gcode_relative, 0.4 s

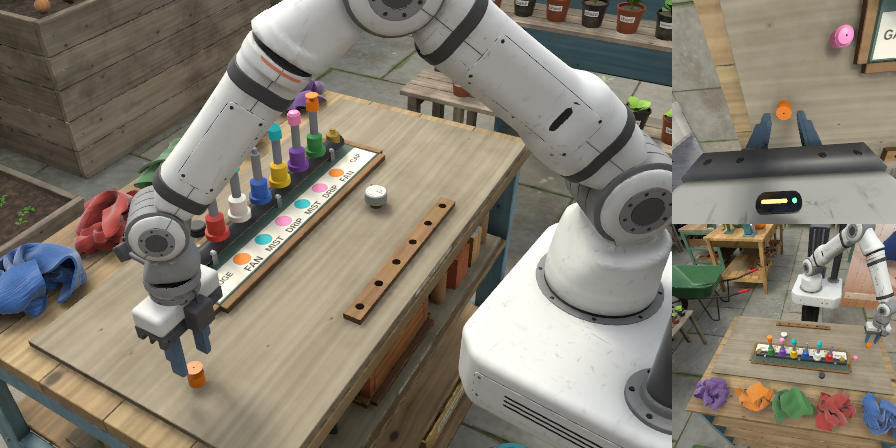R 453 398 66, 0 0 -100, 12 -99 0, 37. Base. Camera -104 746 752, 51 -61 -61, -78 -62 -4

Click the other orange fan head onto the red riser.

G91 G1 X0.1 Y0.1 Z-20.7
